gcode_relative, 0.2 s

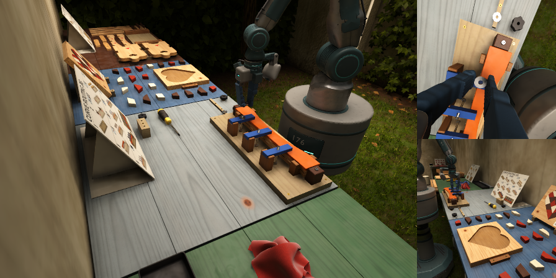R 252 -222 130, -3 0 -100, -93 38 3, 23. Base. Camera 1054 260 597, -62 -53 -58, -66 75 3

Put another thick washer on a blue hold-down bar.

G91 G1 X23.3 Y33.4 Z6.4 A0.0 B0.0 C0.0 S18.0
